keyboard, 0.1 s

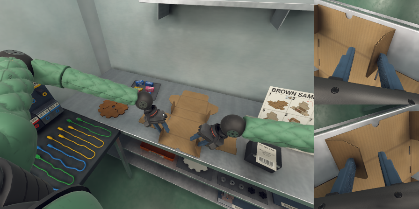R 195 586 352, -46 86 20, -79 -50 34, 40. L 34 587 422, 47 86 -19, -79 51 34, 40. Base. Camera 656, 0 68 73, 100 0 0

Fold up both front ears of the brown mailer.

R> a8 f6 w4 x1 L> d8 f6 s3 x1
